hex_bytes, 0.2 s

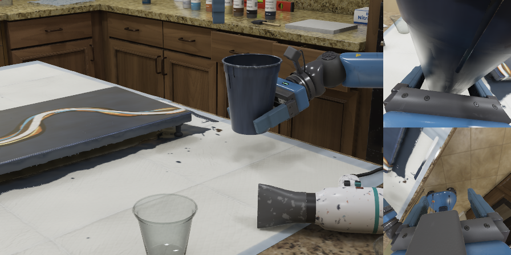R 66 219 1503, 0 100 0, 2 0 100, 94. L 109 369 1118, -83 33 -45, -47 0 88, 87. Camera 450, 0 33 94, 100 1 0

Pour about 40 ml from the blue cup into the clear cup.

8018008008008008000008ED7029D18467EF7CA1A6
